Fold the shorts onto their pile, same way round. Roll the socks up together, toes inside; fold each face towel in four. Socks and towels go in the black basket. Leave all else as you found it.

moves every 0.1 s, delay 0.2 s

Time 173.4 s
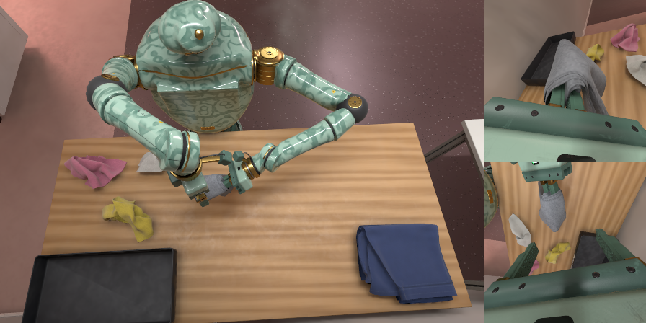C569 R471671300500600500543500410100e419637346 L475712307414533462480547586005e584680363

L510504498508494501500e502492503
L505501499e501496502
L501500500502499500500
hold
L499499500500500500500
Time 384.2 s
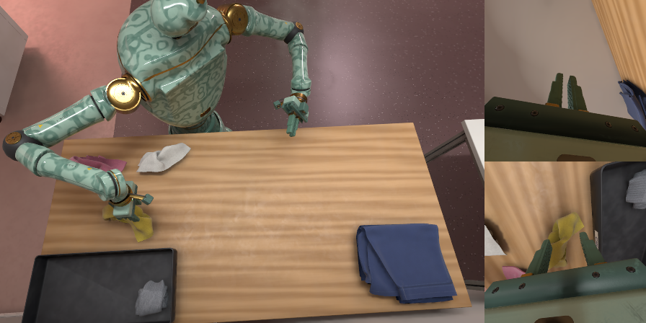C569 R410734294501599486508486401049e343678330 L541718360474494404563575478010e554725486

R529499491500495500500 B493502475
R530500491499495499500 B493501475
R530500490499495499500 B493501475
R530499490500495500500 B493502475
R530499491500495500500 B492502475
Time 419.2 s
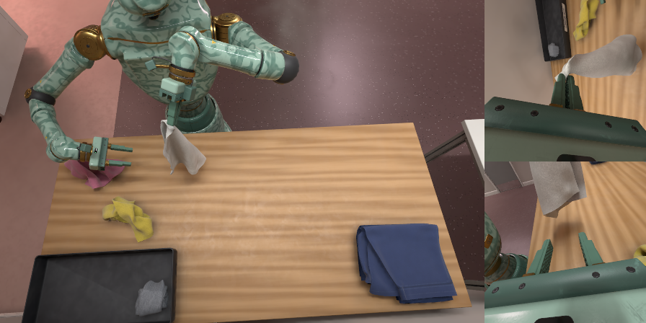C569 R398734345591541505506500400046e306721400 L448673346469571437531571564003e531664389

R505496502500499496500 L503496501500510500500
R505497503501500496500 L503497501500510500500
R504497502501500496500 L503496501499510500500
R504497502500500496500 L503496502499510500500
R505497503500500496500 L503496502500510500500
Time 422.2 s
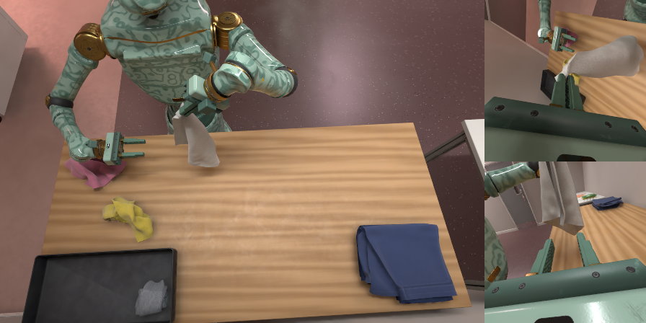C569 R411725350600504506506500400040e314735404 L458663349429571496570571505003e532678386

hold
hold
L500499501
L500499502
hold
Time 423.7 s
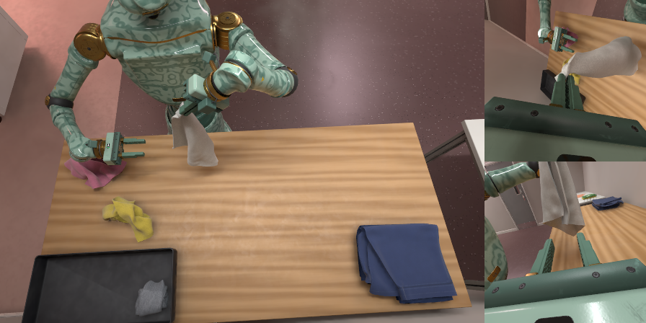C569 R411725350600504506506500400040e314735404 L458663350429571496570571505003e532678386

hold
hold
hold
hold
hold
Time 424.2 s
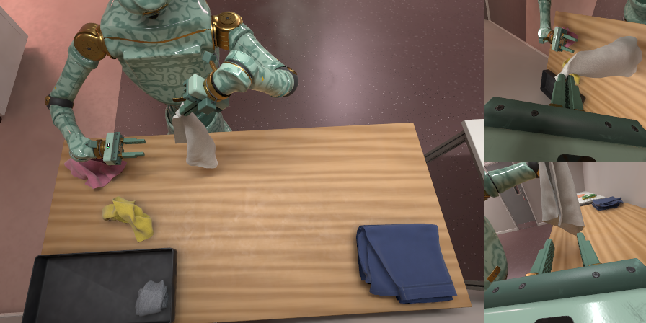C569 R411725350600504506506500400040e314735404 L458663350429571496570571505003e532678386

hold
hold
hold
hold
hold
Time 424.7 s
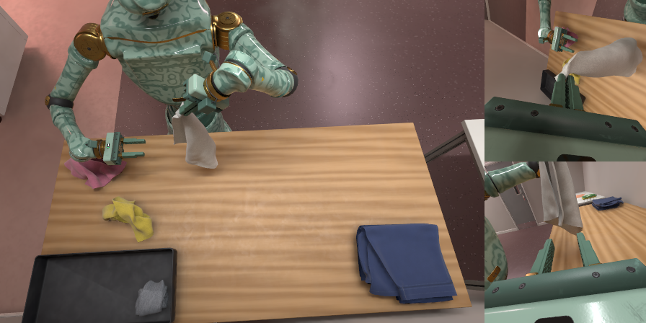C569 R411725350600504506506500400040e314735404 L458663350429571496570571505003e532678386

hold
hold
hold
hold
hold
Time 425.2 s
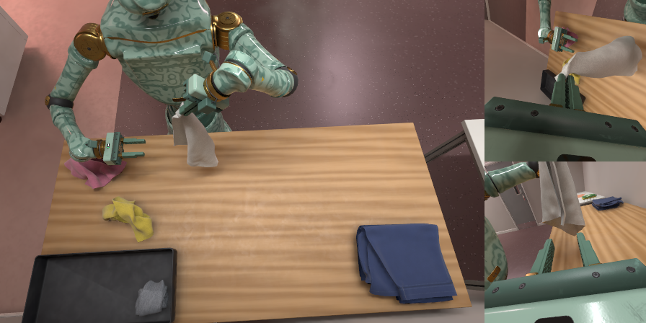C569 R411725350600504506506500400040e314735404 L458663350429571496570571505003e532678386

hold
hold
hold
hold
hold
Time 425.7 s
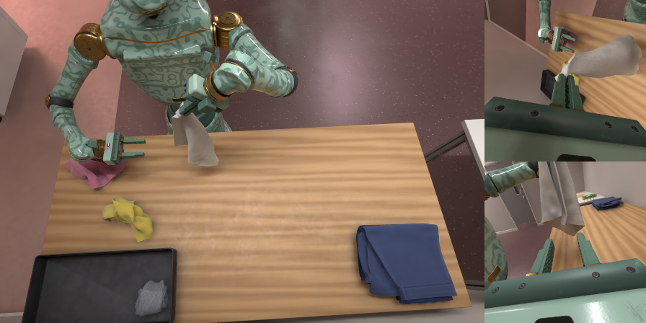C569 R411725350600504506506500400040e314735404 L458663350429571496570571505003e532678386

hold
hold
hold
hold
hold
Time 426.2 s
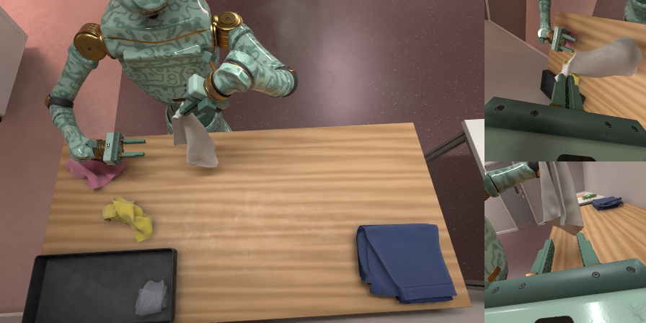C569 R411725350600504506506500400040e314735404 L458663350429571496570571505003e532678386

hold
hold
hold
hold
hold
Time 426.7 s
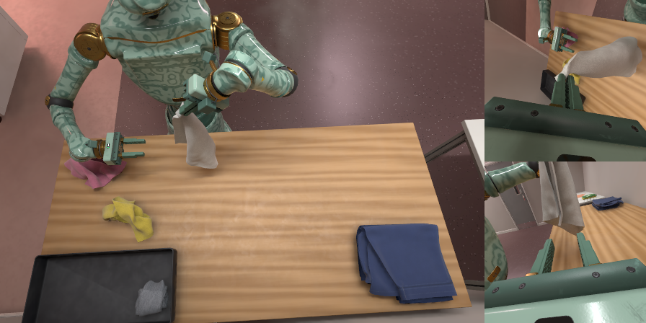C569 R411725350600504506506500400040e314735404 L458663350429571496570571505003e532678386

hold
hold
hold
hold
hold
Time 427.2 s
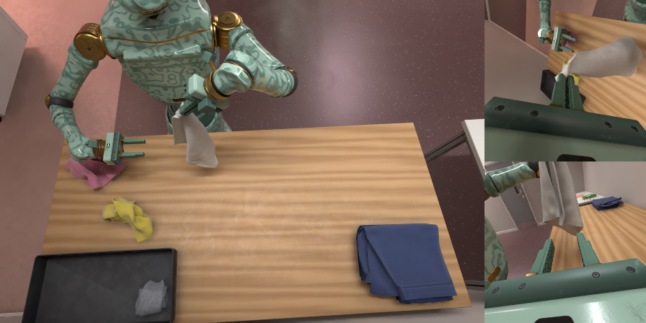C569 R411725350600504506506500400040e314735404 L458663350429571496570571505003e532678386

hold
hold
hold
hold
hold
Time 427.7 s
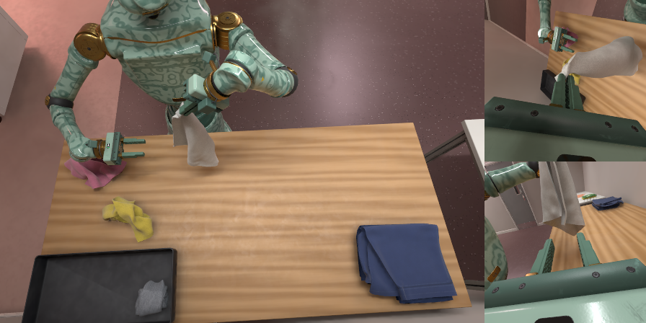C569 R411725350600504506506500400040e314735404 L458663350429571496570571505003e532678386

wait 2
R505500502500500500497
R510500503
R515500505500500500497
R518501505500500500494
R519501506
R519501506500500500497
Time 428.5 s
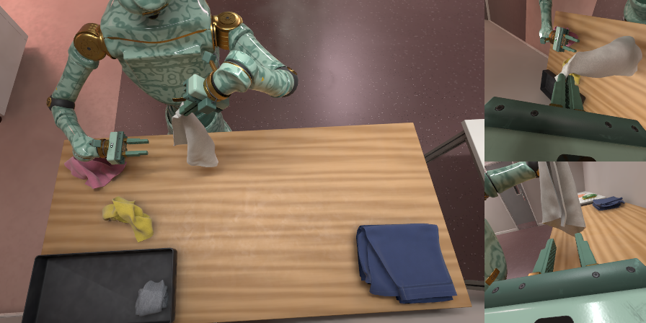C569 R415725351600504506506500400035e316736403 L458663350429571496570571505003e532678386

R519501506
R518501505
R515501505
R510501504
R505500502
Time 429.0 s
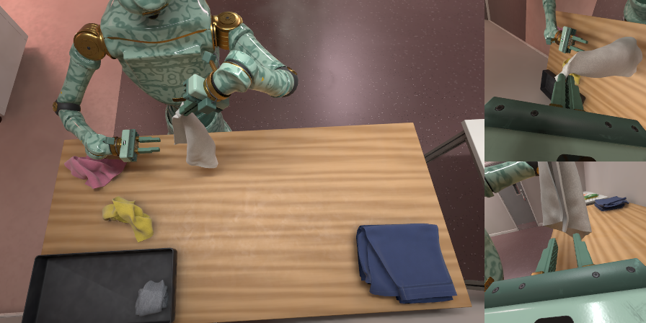C569 R426726354600504507507500400028e321739401 L458663350429571496571571505003e532678386

R501499501500501500497
R500499500500500500497
hold
hold
R500500501
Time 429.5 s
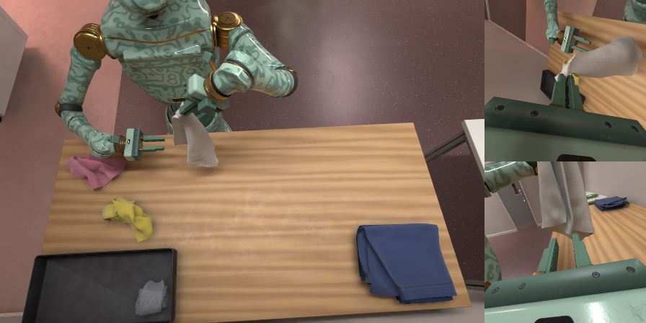C569 R428726355600504506506500400025e322740400 L458663350429571496570571505003e532678386

hold
hold
hold
R504499498500500500505
R508498496
R513498495
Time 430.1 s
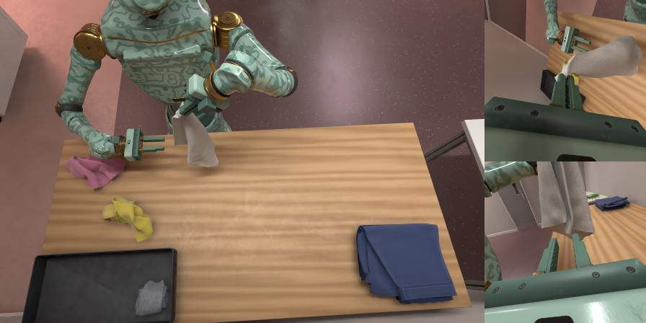C569 R429726355600504507507500400025e322740400 L458663350429571496570571505003e532678386

R515499496
R516499498
R516499500500501500500
R514499501
R511499502
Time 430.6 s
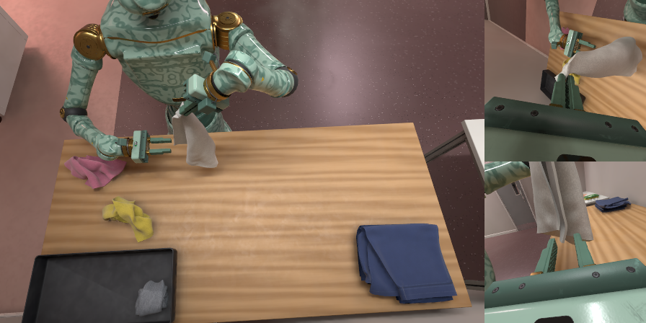C569 R436726353600504507507500400030e327741396 L458663350429571496571571505003e532678386

R506500501
R502500501
hold
R500499501500500500485
R500500500
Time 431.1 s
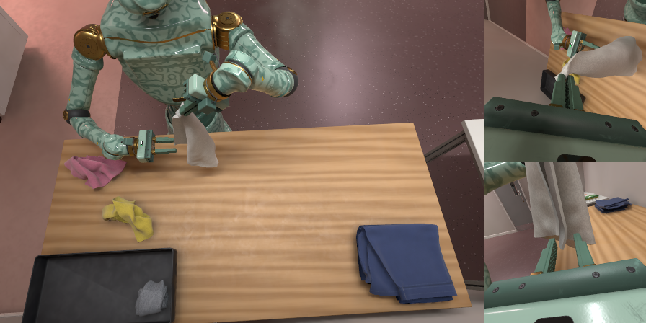C569 R440726353600504506506500400030e330742394 L458663350429571496570571505003e532678386

hold
hold
R500499501500500500493
R500499501500500500493
R500499500500500500495
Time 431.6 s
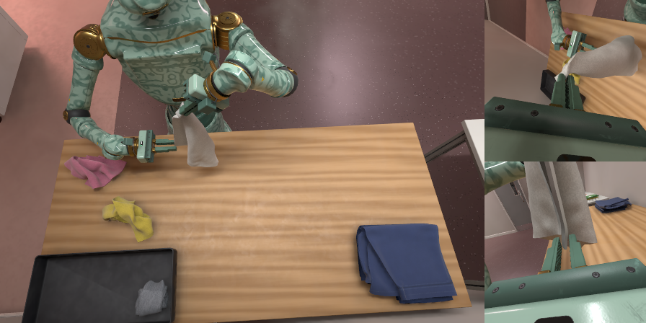C569 R440726353600504506506500400006e330742394 L458663350429571496570571505003e532678386

hold
hold
R501500501
hold
hold
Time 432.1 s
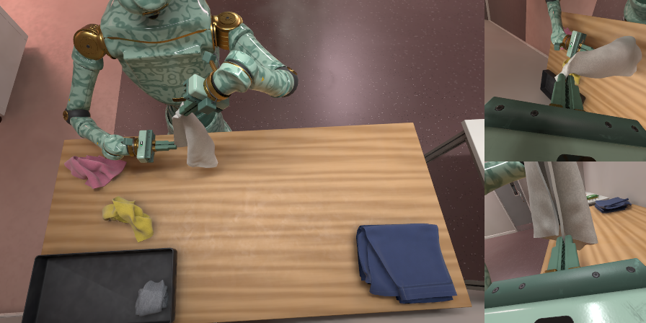C569 R440726353600504506506500400003e330742394 L458663350429571496570571505003e532678386

hold
hold
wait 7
R498498501500500502500 L501500502500497499500
R495497500500500504500 L502501503500492498500
R493496500499500506500 L503502504501487498500
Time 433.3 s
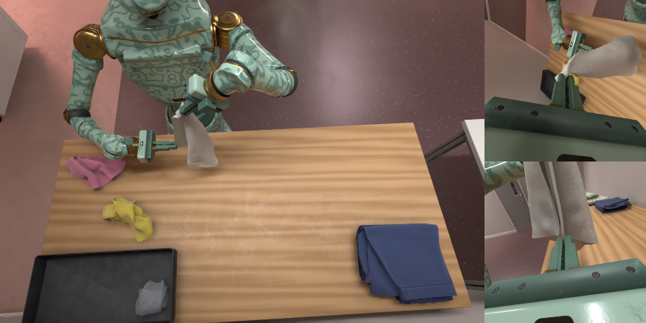C569 R440726353600504506506500400003e331742394 L458663350429571496570571505003e532678386

R492495501499500507500 L504502504501484498500
R491494501500500508500 L505503504501483497500
R491494501500499509500 L505503505502482497500
R491495500499499509500 L505503505502482497500
R491495500499500508500 L506504505502482497500
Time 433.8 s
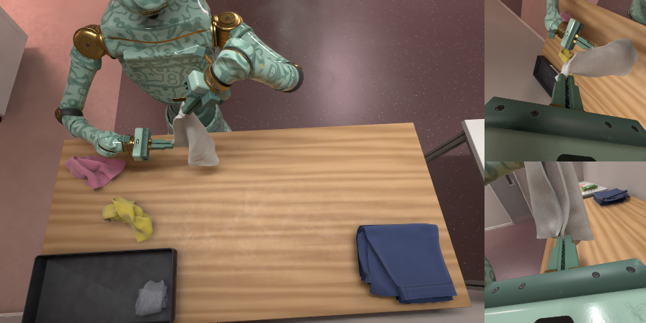C569 R437724353599515506506500400003e326735391 L460665351435573480570568523003e537676390

R492494501500500508500 L506504504502483497500
R492495501500500509500 L506504504502482497500
R493495500499500509500 L506503504502482498500
R493495501499500508500 L506503504502482498500
R494495501500500508500 L506504504502482497500
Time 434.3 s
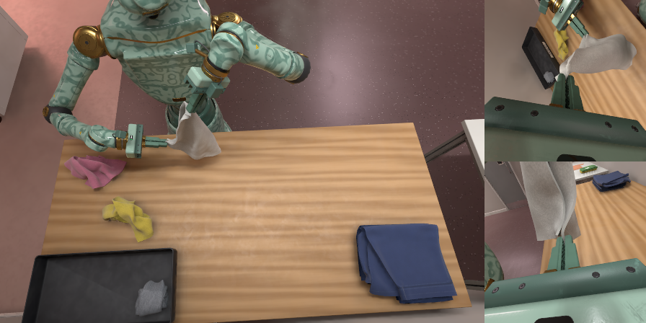C569 R433721353596529506506500400003e321726386 L462667353447577465563564544003e542671396

R494495501500500509500 L506505504502482497500
R494494501500500509500 L506505504502483497500
R495494501499500508500 L506504504503483498500
R495495501499499508500 L506504505504482499500
R495494502500499508500 L505505505504482500500
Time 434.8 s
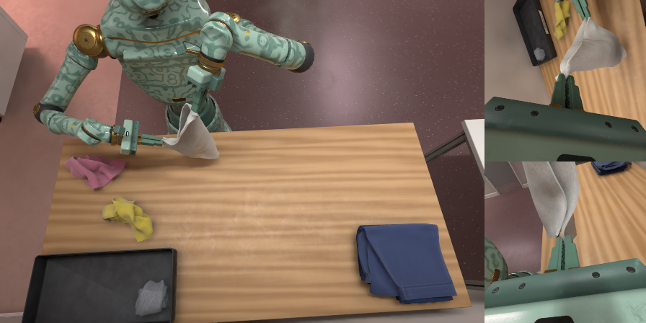C569 R429719353589545506506501400003e320718382 L466670355466581451545559567003e543664400

R495494503500500508500 L505505504505482500500
R496494503499500508500 L505505504505483500500
R496494503499500508500 L506505504505483500500
R495495504500500509500 L506506505505482500500
R495495504500500508500 L505506504505482500500
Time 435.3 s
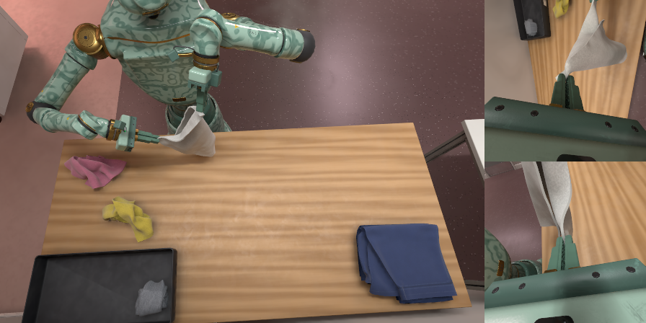C569 R426716354582557505506500400003e320711379 L469672357483585449521553582003e542656403

R496494504499500508500 L505506504505483500500
R496494505500500508500 L505506504505483500500
R496494504500500508500 L505506505505484500500
L503504504503490500500
R499498501500500502500 L501501502501496500500
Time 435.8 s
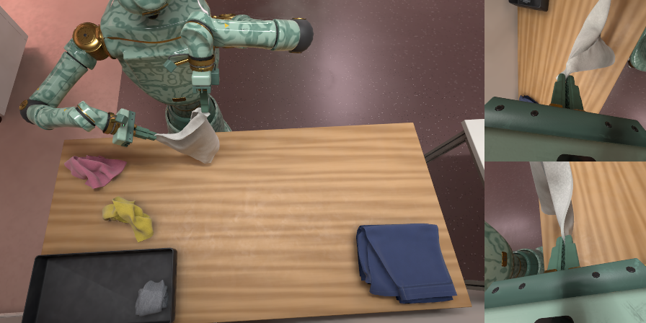C569 R424714356573568505506500400003e321703375 L471676359497589454496546589003e539648405

hold
hold
hold
hold
R499498503500500503500 L501503502502492500500
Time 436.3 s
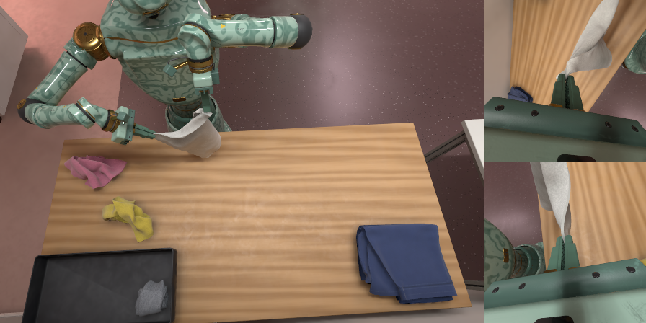C569 R423712356569573505506501400003e322701374 L473677360503590457485543589003e538646406

R497495504499500506500 L504506504504485500500
R497494505499500508500 L505506505505483500500
R497494505499500508500 L505506505505483500500
R498494504500500508500 L505507505505482500500
R498494504500500508500 L504507505505482500500
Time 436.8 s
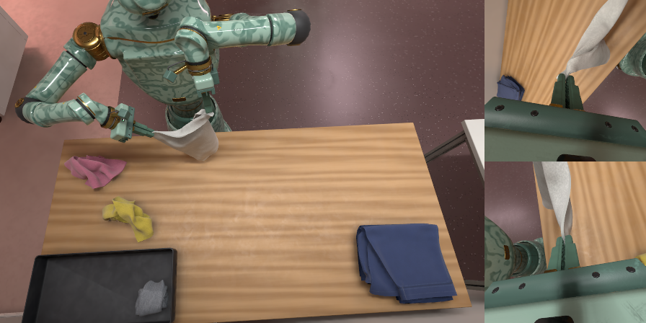C569 R422711357564576504506500400003e323697372 L474679360509592461473540588003e536643406

R498494504500500508500 L503507505504483502500
R498493504499500508500 L504507504503483504500
R498494503499500509500 L504507504503483505500
R499494503499500509500 L504507504503483506500e502502502
R499494504500500508500 L503508505503483506500e502503502
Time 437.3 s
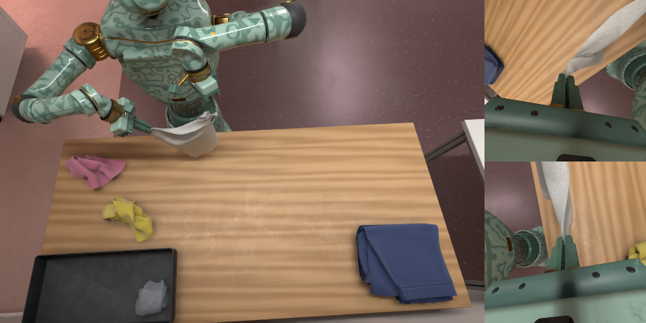C569 R421708360551586503506500400003e327689369 L476684363518595474443532576003e532638408

R499493504500500508500 L503508504503482505500e502501502
R499493504500499508500 L503507504503483505500
R499493504499499508500 L502508505503483505500
R499494504499500508500 L503509504502483505500
R500494503500500508500 L503508503502483505500
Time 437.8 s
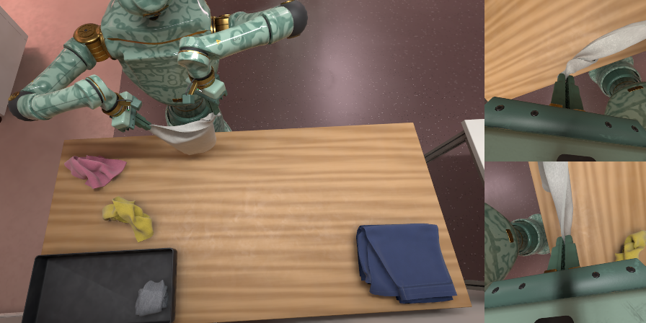C569 R420705361537593503506500400003e333680366 L478688365515598485419521555003e533639409

R500494503500500508500 L503508504503483506500
R500493503499500508500 L503508504503482506500
R500493504499500508500 L503508504503483505500
R501493504500500508500 L502508504503483505500
R501493504500500508500 L502509503503483505500
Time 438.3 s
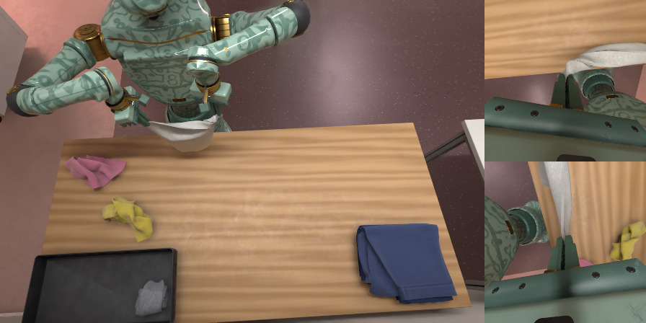C569 R420702363523597502506500400003e339672365 L480693367509599493404511527003e536640411

R501493503499500508500 L502509503502483505500
R501495503499500506500 L502507503502487504500
R500496502500500504500 L502504502501491503500
R500498501500500502500 L501502501501495502500
L500500500
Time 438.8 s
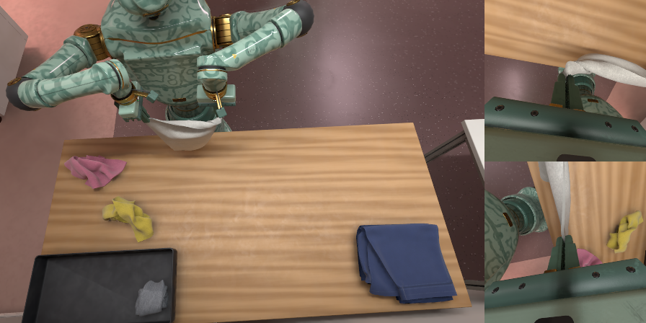C569 R421698364509600501506500400003e346663365 L481697368502600500400502498003e538641412

hold
hold
hold
hold
hold
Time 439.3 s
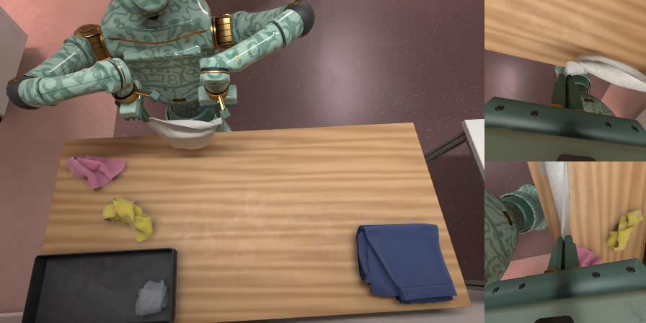C569 R421698364507600501506500400003e347662365 L481698368500600501400500494003e539642412

hold
hold
hold
hold
hold
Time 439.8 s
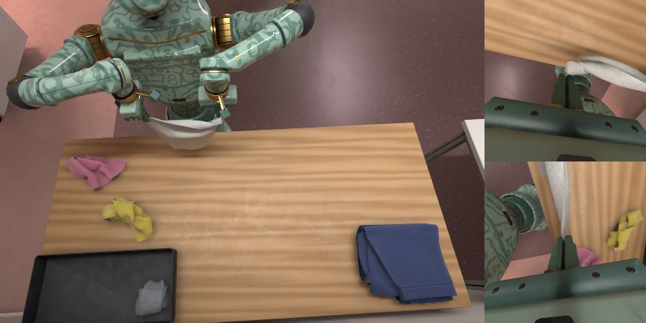C569 R421698364507600501506500400003e347662365 L481698368500600501400500494003e539642412

hold
hold
hold
hold
hold
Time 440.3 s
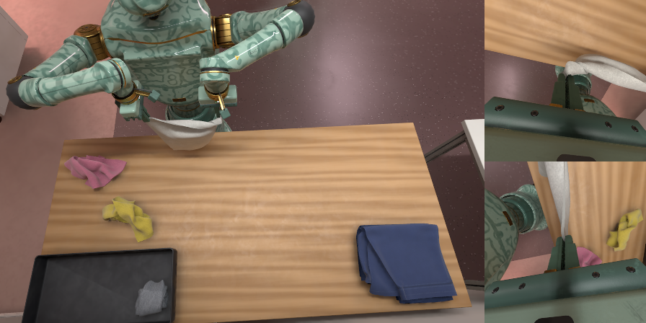C569 R421698364507600501506500400003e347662365 L481698368500600501400500494003e539642412

hold
hold
R498499501 L502499501
R496499501 L504499501
R495499501 L505500501
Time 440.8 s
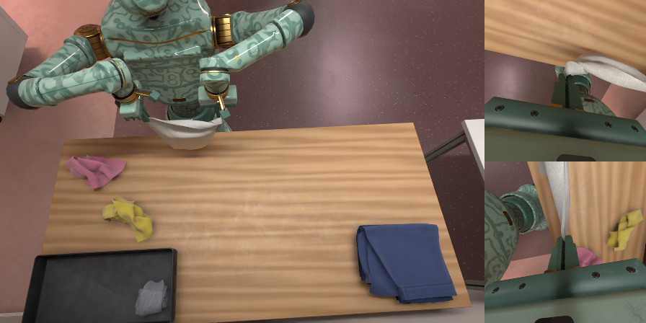C569 R421698364507600501506500400003e347662365 L481698368500600501400500494003e539642412

R495500500 L504500501
hold
hold
hold
hold
